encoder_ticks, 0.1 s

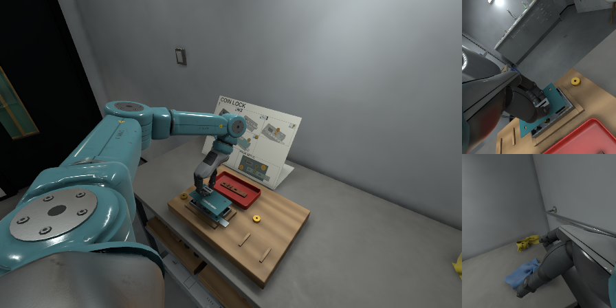R joints -3 26 29 140 61 -70 51, 425 -269 227, 36 77 -53, 92 -38 6, 96, tips 15 -12 123, 21 106 124, 4 106 125. L joints 92 75 -99 82 -76 110 23, 338 506 114, 0 0 -100, 97 25 0, 10, tips 15 -33 124, 24 -58 125, 6 -59 125. Torso joints 296. Base. Head 55 34. Camera 124 73 570, 48 68 -55, 82 -58 0
2013,2343,2377,3641,2742,1254,2632,96,15,-12,123,21,106,124,4,106,125,3093,2901,923,2985,1189,3299,2305,10,15,-33,124,24,-58,125,6,-59,125,296,0,0,2048,2669,2431

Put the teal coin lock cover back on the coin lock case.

2013,2343,2377,3641,2742,1254,2632,96,15,-12,123,21,106,124,4,106,125,3082,2898,920,2977,1183,3286,2297,0,18,-58,114,22,-45,120,6,-47,119,296,0,0,2048,2668,2431
